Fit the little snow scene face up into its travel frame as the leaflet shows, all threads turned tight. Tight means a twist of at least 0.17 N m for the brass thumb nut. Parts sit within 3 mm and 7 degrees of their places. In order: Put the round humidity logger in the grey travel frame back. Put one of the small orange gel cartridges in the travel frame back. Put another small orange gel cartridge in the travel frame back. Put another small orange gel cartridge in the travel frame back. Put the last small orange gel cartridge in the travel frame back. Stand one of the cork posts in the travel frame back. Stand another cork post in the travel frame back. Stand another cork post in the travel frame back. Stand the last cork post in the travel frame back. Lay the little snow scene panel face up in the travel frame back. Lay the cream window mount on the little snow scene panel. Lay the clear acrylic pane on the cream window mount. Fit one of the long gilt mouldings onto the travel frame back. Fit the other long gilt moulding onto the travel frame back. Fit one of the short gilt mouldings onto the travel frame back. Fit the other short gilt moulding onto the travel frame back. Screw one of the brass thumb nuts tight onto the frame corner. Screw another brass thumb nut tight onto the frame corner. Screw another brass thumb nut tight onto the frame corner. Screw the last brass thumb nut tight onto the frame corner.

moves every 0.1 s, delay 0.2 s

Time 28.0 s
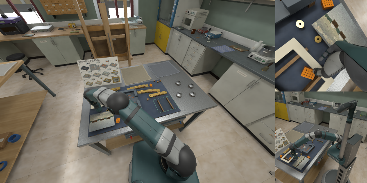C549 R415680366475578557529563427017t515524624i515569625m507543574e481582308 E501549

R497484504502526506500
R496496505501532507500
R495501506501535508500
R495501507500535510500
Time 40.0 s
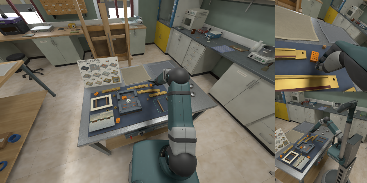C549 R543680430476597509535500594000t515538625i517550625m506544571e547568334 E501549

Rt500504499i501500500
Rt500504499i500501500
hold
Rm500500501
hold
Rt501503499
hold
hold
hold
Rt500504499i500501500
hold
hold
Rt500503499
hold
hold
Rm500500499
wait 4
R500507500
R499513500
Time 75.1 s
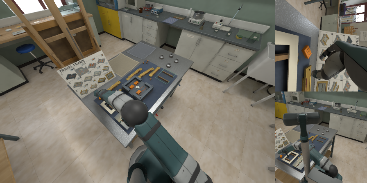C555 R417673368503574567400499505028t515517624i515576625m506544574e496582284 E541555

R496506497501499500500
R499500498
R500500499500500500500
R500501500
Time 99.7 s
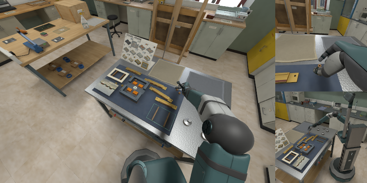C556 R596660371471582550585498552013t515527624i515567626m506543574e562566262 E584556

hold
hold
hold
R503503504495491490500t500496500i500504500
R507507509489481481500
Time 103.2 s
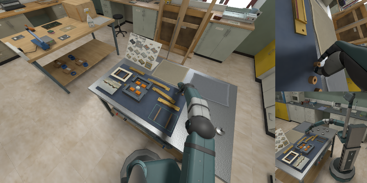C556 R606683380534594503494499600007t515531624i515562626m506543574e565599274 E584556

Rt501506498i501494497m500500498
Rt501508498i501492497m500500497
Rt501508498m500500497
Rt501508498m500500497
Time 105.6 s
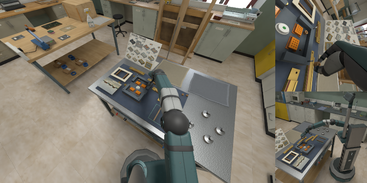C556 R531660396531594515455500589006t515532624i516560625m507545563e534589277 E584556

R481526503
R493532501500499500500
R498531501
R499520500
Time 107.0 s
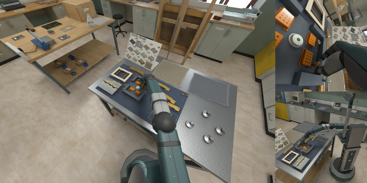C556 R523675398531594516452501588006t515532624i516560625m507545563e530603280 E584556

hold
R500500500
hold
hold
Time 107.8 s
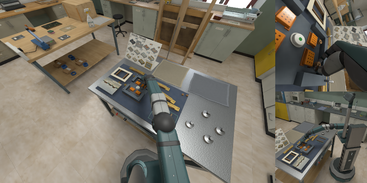C556 R523677397531594516452501588006t515532624i516560625m507545563e530604280 E584556

Rt500497500i500503500
Rt500496500i500504500
Ri500503500
Rt500499500i499503500m500499504
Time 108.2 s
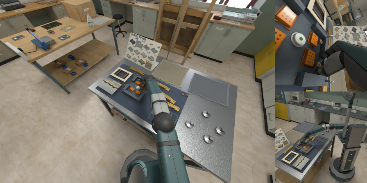C556 R523677398531594516452501588010t515529625i516563626m507545563e530604280 E584556

hold
Rm500498505
Rm500500506
hold
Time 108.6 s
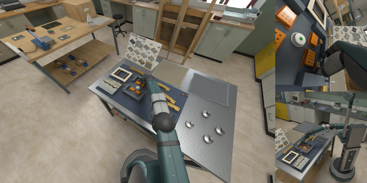C556 R523677397531594516452501588012t515528625i515567626m507543568e530604280 E584556

Rm499501504
hold
Rm500500502
Rm500500502
R500499500
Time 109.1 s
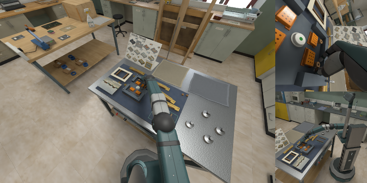C556 R523677398531594516452501588012t515528625i515567626m506543574e530604280 E584556

R500492500
R500483499t500496500i500504500
R501468499
R505459498500501500500i500504500
R521468493500503500500
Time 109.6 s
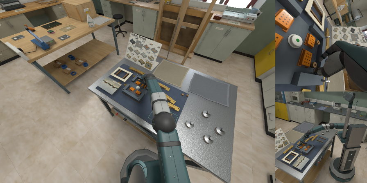C556 R524668397531594516452501588017t515524625i515570626m506543574e530599279 E584556

R538486488500505499500i500500499
R548500485501506499500
R551508484501506499500
R551511484500506499500
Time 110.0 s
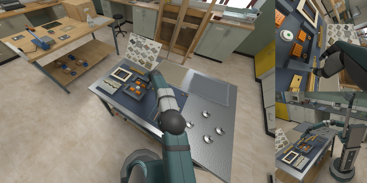C556 R539663392533593515458500591018t515524625i515570625m506543574e535585276 E584556

R552511484500506499500
R552511484500506499500
R552511484500506498500
R552511484501506498500
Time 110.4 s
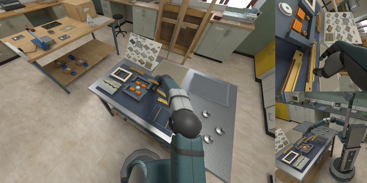C556 R558667386535593513466500594018t515524625i515570625m506543574e544580274 E584556

R552511484501507499500
R551511484500507499500
R552511484500507499500
R552511484500507498500
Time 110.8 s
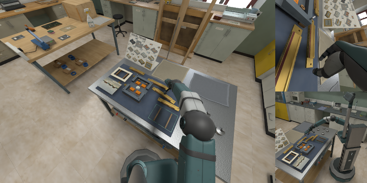C556 R580672380538592510475500597018t515524625i515570625m506543574e553579272 E584556

R551511484501506498500
R551510484501507498500
R548510485500506499500
R531506490500504499500
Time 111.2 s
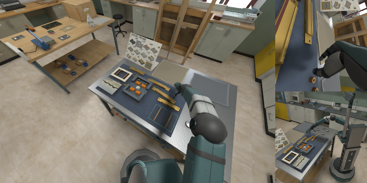C556 R604677372541591506486499599018t515524625i515570625m506543574e562582270 E584556

R512502496
hold
hold
R500506499
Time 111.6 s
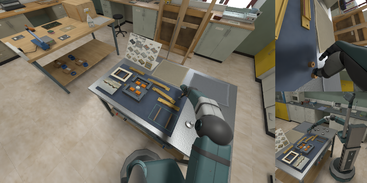C556 R610678370542591505488500599018t515524625i515570625m506543574e566583269 E584556

R498512498
R498513498
R499510499
R500506500
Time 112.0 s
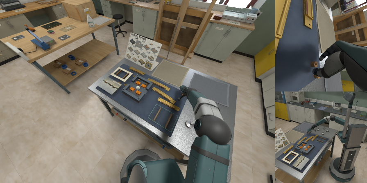C556 R609682370542591505488500599018t515524625i515570625m506543574e566585270 E584556

hold
hold
Rt500506500i500497501
hold
R500500499499500500500t500506500i500496500
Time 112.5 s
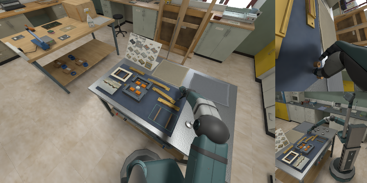C556 R609683370542591505488500599017t515525625i515570625m506543574e566586270 E584556

Rt500505500i500493500
Rt500504500
Rt500505500i500494500
Rt500501500
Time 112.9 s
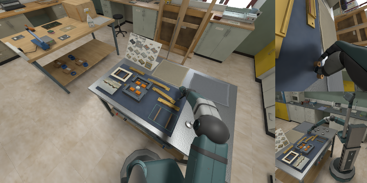C556 R609683370542591505488500599007t515531625i515564626m506543574e566586270 E584556

Rt501504498i501494498m500500499
Rt501508497i502491497m500500497
Rt501509497
Rm500500497
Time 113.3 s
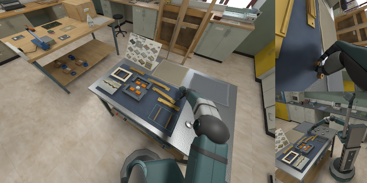C556 R609683370542591505488500599005t515532624i515561626m506543574e566586270 E584556

Rm500500497
Rm500500497
hold
Rm500500497
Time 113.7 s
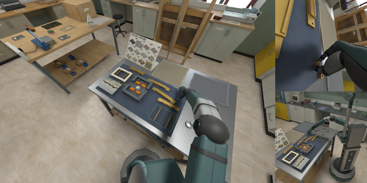C556 R609683370542591505488500599005t515533624i516561626m506544569e566586270 E584556

R498497500
R487486499500498500500m500500497
R474475498501496500500
R460478497501494500500m500500497
R451488497500493500500
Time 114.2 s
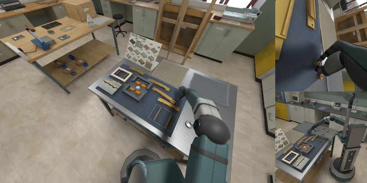C556 R605680369542591506486500599005t515533624i516561626m506544566e563580269 E584556

R447494497500492500500
R446494496500492500500m500501499
R446494496500492500500
R446494496500492501500
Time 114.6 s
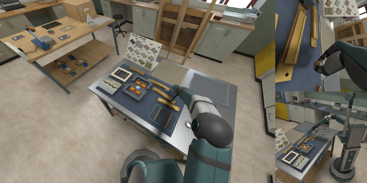C556 R585674368541590511476499597005t515533624i516561626m506544563e554571267 E584556

R446494497500492501500
R446494497500492500500
R446494496500491500500
R446494496500491500500
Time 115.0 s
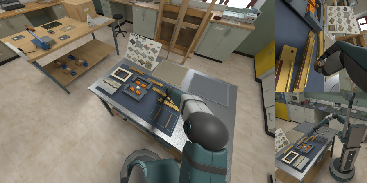C556 R562672367539590516464499593005t515533624i516561626m506545563e544566266 E584556

R445494496500492501500
R445494496501492501500
R446494496501491500500
R446494496500491500500
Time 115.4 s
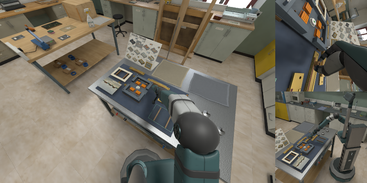C556 R539669366537590522453498588005t515533624i516561626m506545563e535562264 E584556

R445493497500491500500
R445494497500491500500
R447499496500492501500
R452506496500493501500
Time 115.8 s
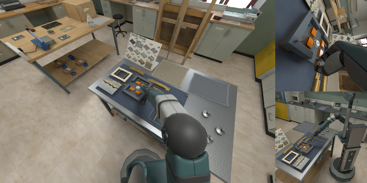C556 R514666365533590528440498580005t515533624i516561626m506545563e526561262 E584556

R468518497501495500500
R485526499
R495520499500499500500
hold
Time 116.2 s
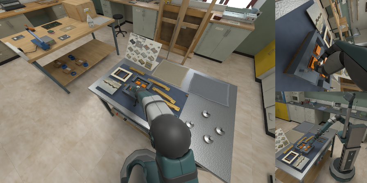C556 R500673364531590531434497575005t515533624i516561626m506545563e520565265 E584556

hold
hold
hold
hold
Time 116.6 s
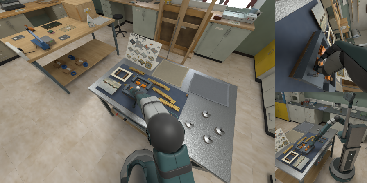C556 R500675364531590531433497575005t515533624i516561626m506545563e520566265 E584556

R500502499500501501500
R500503499
R500504500
R500504500
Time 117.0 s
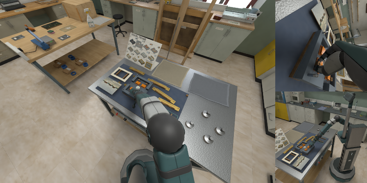C556 R500675363530590530434497575005t515533624i516561626m506545563e520567265 E584556

hold
Rt502508498
hold
R500500500
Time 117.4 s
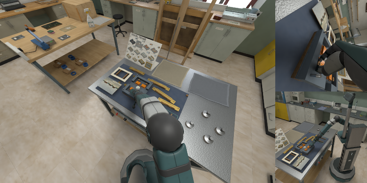C556 R500676363530590530434497575005t516533624i516561626m506545563e520567266 E584556

hold
R500501500
Rt500506499i500494498
Rt500502500i500498500
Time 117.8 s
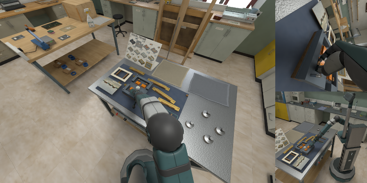C556 R500677364530590530434497575005t516533624i516561626m506545563e520568266 E584556

Rt500499500i500501500
Rt500497500i500503500
Rt500495500i500504500
hold
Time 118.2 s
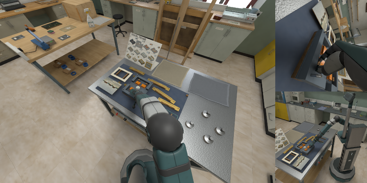C556 R500677364530590530434497575007t516532625i516563626m506545563e520568266 E584556

Rt501497500i500502500
Rt501497500
hold
Rt501497500
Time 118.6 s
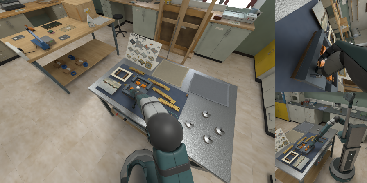C556 R500677364530590530434497575011t516529624i516566626m506545563e520568266 E584556

Rt501496500
hold
hold
hold
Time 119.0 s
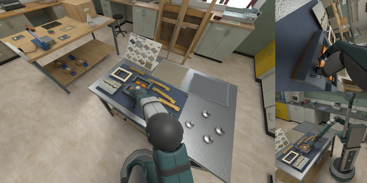C556 R500677364530590530434497575012t516529624i516566626m506545563e520568266 E584556

hold
R500493499t501497501
R502484499t501492501i500504500m500499503
R510476500501502500500t500494501m500499507
R521475501501503500500t499498500m500498507
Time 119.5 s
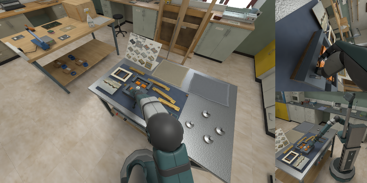C556 R500674363530590530434497575016t517525624i516567626m506544563e520566265 E584556

R536485501500505499500t499501500m500500506
R548498502500507499500m500500505
R554504503500508499500t499501500m500500502
R554505503500508499500i499500500m500500502
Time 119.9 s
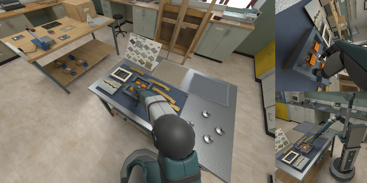C556 R514668364533590529440497580019t516523625i516570626m506543572e526561263 E584556

R554505502500508499500
R554505502501508498500
R556505502501508498500
R556505502500508499500
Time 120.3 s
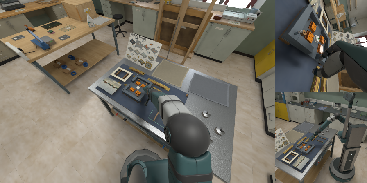C556 R534669365537590525448497586019t515523624i515571626m507543573e535562264 E584556

R555505502500508499500
R555505502500508498500
R555505502500507498500
R555505502500507498500
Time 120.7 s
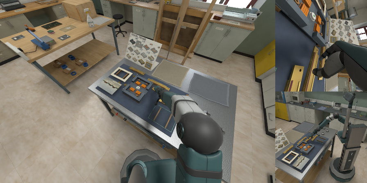C556 R557672365541589521459498591019t515523624i515571626m507543574e544565265 E584556

R554505501500508499500
R555505501500508499500
R555505502500507498500
R554505502500507498500
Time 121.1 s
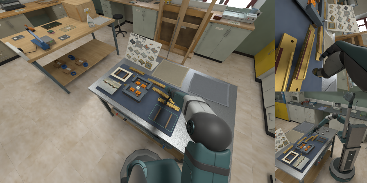C556 R583674366545588515471499596019t515523624i515571626m507543574e554570267 E584556

R554505502500507499500
R554505501500507499500
R554505501500506498500
R551505501500505498500
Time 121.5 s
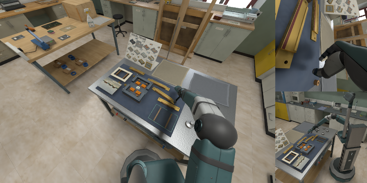C556 R603676367547588510479500598019t515523624i515571626m507543574e564577268 E584556

R532503500500503499500
R512500500
hold
hold
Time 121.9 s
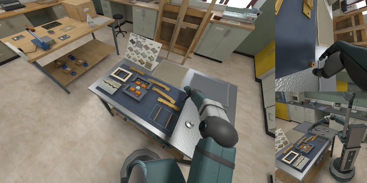C556 R619678367549587507485500599019t515523624i515571626m507543574e569583268 E584556

R499507499
R498513498501500500500
R498514499
R499511500
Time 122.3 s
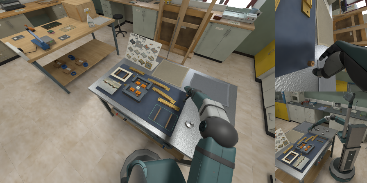C556 R619680367549587507485500599019t515523624i515571626m507543574e570585268 E584556

R499506500
hold
hold
Rt500505500i500493500
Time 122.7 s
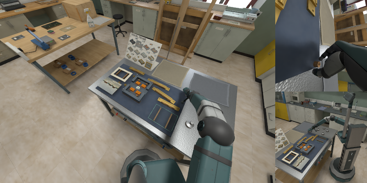C556 R619684367549587508485499599019t515523624i515571626m507543574e570586269 E584556

hold
Rt500505500i501493500
Rt500505500i501493500
Rt500505500i501493500
